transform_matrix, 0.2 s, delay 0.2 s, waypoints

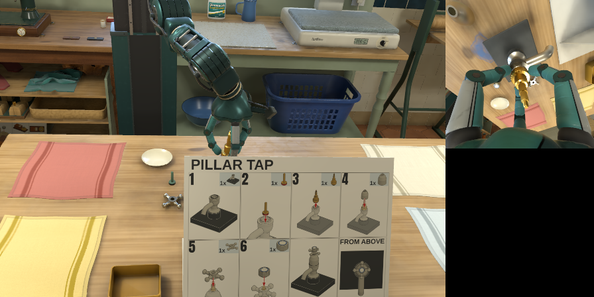R 577 179 150, 11 -2 -99, 50 -86 7, 36, tips 0 -26 152, 23 13 152, -23 13 152. Base. Camera 1394 -32 716, -81 19 -55, 19 98 7
matrix: 0.857 0.503 0.111 0.577 0.507 -0.862 -0.016 0.179 0.088 0.070 -0.994 0.150; gripper: 0.036; thumb: 0.000 -0.026 0.152; index: 0.023 0.013 0.152; middle: -0.023 0.013 0.152
base: 0.000 0.000 0.000

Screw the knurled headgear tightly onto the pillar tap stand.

matrix: 0.569 0.816 0.103 0.578 0.818 -0.575 0.031 0.178 0.085 0.067 -0.994 0.151; gripper: 0.028; thumb: 0.000 -0.022 0.152; index: 0.020 0.011 0.153; middle: -0.020 0.011 0.153
base: 0.000 0.000 0.001
